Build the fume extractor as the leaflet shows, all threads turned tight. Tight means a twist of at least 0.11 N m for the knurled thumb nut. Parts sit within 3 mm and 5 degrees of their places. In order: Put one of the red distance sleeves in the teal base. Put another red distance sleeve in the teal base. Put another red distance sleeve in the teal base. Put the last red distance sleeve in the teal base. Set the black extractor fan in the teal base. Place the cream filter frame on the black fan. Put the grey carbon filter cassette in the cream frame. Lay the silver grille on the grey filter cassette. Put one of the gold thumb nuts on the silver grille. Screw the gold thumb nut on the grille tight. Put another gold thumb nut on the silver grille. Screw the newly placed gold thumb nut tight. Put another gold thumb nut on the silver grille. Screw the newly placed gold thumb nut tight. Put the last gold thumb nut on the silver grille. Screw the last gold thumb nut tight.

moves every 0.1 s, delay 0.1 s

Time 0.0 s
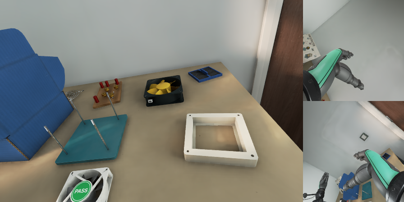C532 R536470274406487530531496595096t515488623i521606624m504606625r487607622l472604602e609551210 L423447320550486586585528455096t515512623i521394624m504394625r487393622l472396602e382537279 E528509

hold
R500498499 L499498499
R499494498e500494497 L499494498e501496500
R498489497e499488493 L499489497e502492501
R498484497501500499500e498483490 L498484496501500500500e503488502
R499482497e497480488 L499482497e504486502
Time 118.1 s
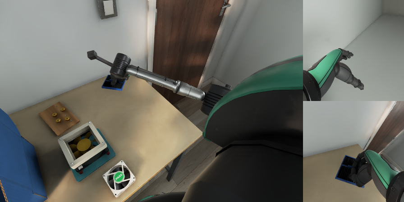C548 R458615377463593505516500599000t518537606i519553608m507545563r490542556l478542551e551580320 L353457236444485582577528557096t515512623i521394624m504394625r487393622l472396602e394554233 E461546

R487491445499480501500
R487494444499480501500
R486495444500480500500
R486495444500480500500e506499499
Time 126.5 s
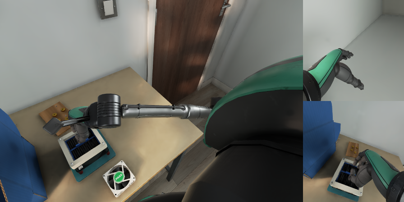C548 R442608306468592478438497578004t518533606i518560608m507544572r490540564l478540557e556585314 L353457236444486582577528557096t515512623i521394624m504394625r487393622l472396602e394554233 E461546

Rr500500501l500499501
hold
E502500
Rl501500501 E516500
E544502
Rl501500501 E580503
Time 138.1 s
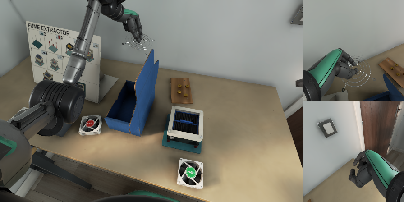C551 R610581332477564573595500531004t518533606i518560608m507544574r490540566l479539560e619559206 L484578398530595492473501404000t515463624i516440625m507456565r490457558l478459553e440571306 E515548

L500449500
L500460500
L500472500
L500486500
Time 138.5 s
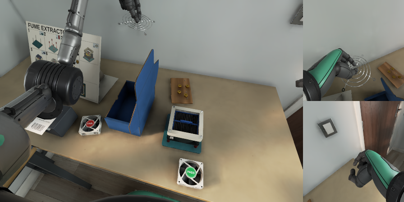C551 R610581332477564573595500531004t518533606i518560608m507544574r490540566l479539560e619559207 L484559398530595492473501404000t515463624i516440625m507456565r490457558l478459553e441561312 E515548

L500494500
hold
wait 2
B498499508
B496497521
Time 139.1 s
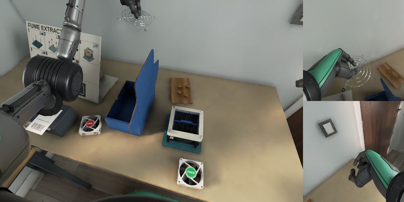C551 R610581332477564573595500531004t518533606i518560608m507544574r490540566l479539560e619559206 L484556398530595492473500404000t515463624i516440625m507456565r490457558l478459553e442558313 E515548

B492494537
B490492550
B487490561
B486488569
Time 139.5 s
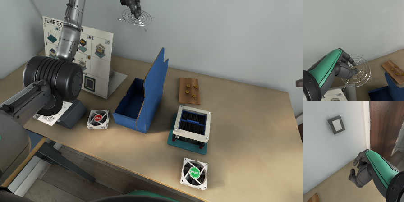C551 R610581332476564573595500531004t518533606i518560608m507544574r490540566l479539560e619559206 L484557398530595492473500404000t515463624i516440625m507456565r490457558l478459553e442558312 E515548

B485487575
B485487577
L500500500 B485488575
B486489569
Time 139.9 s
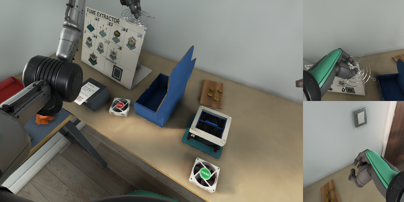C551 R610580332477564573595500531004t518533606i518560608m507544574r490540566l479539560e619559207 L484556398530595492473501404000t515463624i516440625m507456565r490457558l478459553e442559313 E515548

B488490561
B490492550
B493494536
B496497521
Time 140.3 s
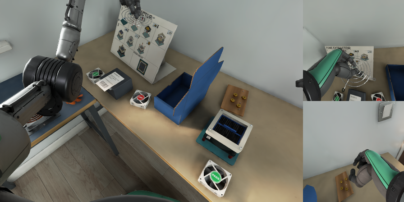C551 R610580332477564573595500531004t518533606i518560608m507544574r490540566l479539560e619559207 L484556398530595492473501404000t515463624i516440625m507456565r490457558l478459553e442559313 E515548

hold
hold
hold
hold
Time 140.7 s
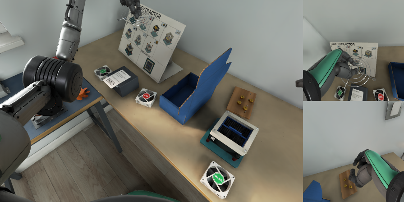C551 R610581332477564573595500531004t518533606i518560608m507544574r490540566l479539560e619559207 L484557398530595492473501404000t515463624i516440625m507456565r490457558l478459553e442559313 E515548

hold
L508493491500501500500
L516488483499503499500
L526482474499504498500
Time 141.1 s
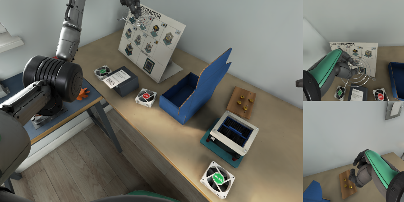C551 R610580332477564573595500531004t518533606i518560608m507544574r490540566l479539560e619559207 L485556397530595492472500404000t515463624i516440625m507456565r490457558l478459553e442559313 E515548

L533480467498505497500
L538482462498506497500
L540488460498506497500t501493498i501507498e507507497
L540494459498506497500t501491497i501509497m500499499r500500499l500500499e499507497
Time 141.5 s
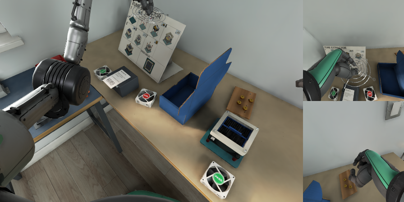C551 R610581332477564573595500531004t518533606i518560608m507544574r490540566l479539560e619559206 L498549384533594488466500406000t515463624i516440625m507456565r490457558l478459553e447561312 E515548

L539498459498507497500t501490497i501510497e499507497
L540499459498507497500t501489496i501512496m500499499e501506497
L541500459497507497500t501487496i502513496m500500499r500499499e503505497
L541500459497506496500t501486495e503503498
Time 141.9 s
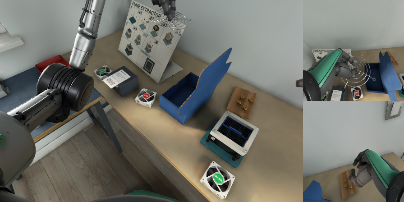C551 R610580332477564573595500531004t518533606i518560608m507544574r490540566l479539560e619559206 L514547367535592483458499409001t515463624i516440625m507455564r490457557l478459552e447564311 E515548

L541500459498506496500i502514495l500499499e504501499
L541500459498507496500e503498501
L541499459498507497500e503494503
L540499459498506497500e505492503
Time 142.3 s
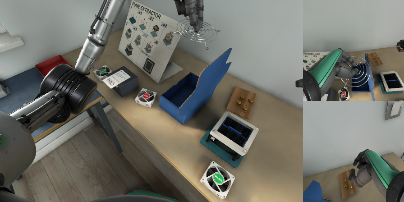C551 R610581332477564573595500531004t518533606i518560608m507544574r490540566l479539560e619559207 L531547350537590477450499414000t515463624i516440625m507455563r490457556l478458551e448564310 E515548

L540500459498506496500e506491504
L540504460498506496500e506492503
L539511461498506497500e503490504
L534523466498506497500e501497501
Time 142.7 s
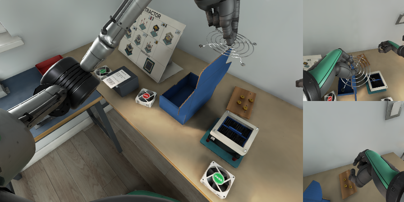C551 R610581332477564573595500531004t518533606i518560608m507544574r490540566l479539560e619559207 L548548333539588472443499418000t515463624i516440625m507455563r490457556l478458551e451560312 E515548

L527538472498505497500e500512495
L520548480
L516553485499502498500
L513556488500502499500t501491497i501509497m500500499
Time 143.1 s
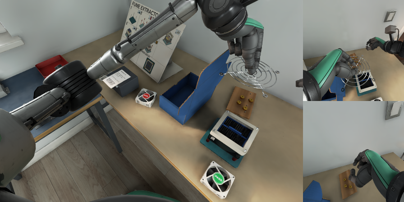C551 R610580332477564573595500531004t518533606i518560608m507544574r490540566l479539560e619559207 L560561320540586467437499422000t514463624i516440625m507455563r490457556l478458551e451564310 E515548

L512556488500502499500t501495498i501506498
L512555488500502499500t501494498m500500501r500501500l501501501
L512555488499502499500t501494498r500501501
L511553488t501493498i501507498
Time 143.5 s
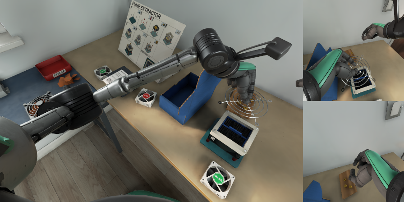C551 R610580332477564573595500531004t518533606i518560608m507544574r490540566l479539560e619559206 L565584315540585465435499424001t515463624i516440625m507455563r490457556l478458551e450575304 E515548

L510548489500501499500t501491497i501508497e499516487
L506538493t502490497i502510497m500500499r500499499
L503526497t502488496i502511496l500499499
L501514499t502487496i502513496
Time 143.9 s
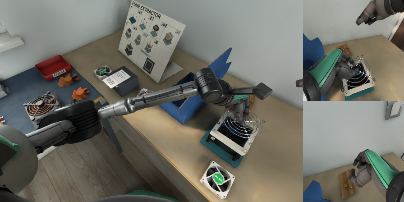C551 R610580332477564573595500531004t518533606i518560608m507544574r490540566l479539560e619559207 L569604310540584464433500426001t515463624i516440625m507455564r490457557l478459552e450581298 E515548

Lt501491497i501508497
Lt501494498i501505498
Lm500500501r500501501l500501501
Lm500500502
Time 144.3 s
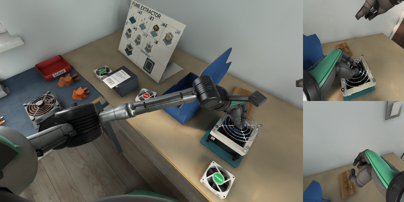C551 R610580332477564573595500531004t518533606i518560608m507544574r490540566l479539560e619559206 L570608310540584464433500426000t515463624i516440625m507455563r490457556l478458551e450583297 E515548

Li500506499
hold
hold
L497503498500499500500
